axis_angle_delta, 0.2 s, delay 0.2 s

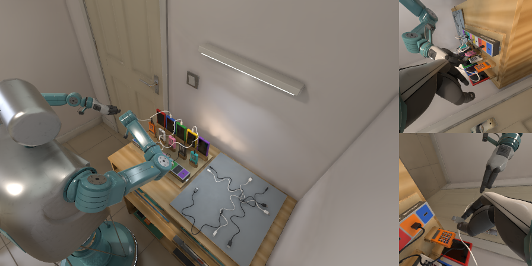R 558 40 983, 59 -12 -80, 19 98 -1, 3, tips 15 34 124, 16 59 125, 6 45 63. L 568 190 1012, 87 -17 -46, 19 98 0, 12, tips 15 -28 124, 15 -65 125, 6 -44 74. Base. Camera -96 -634 1843, 65 27 -71, 47 -88 9

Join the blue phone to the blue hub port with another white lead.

right position: -1.7 0.4 -6.7; rotation: -0.27 -0.96 0.09 16.4; gripper: 0.0; thumb: 0.3 2.3 -0.9; index: 0.5 -2.3 -1.1; middle: 0.0 0.0 0.0
left position: -1.0 0.0 -5.4; rotation: -0.17 -0.98 -0.05 9.7; gripper: 1.1; thumb: 0.0 0.0 0.0; index: -0.1 0.0 0.0; middle: 0.0 0.0 0.0
base: 0.0 0.0 0.0
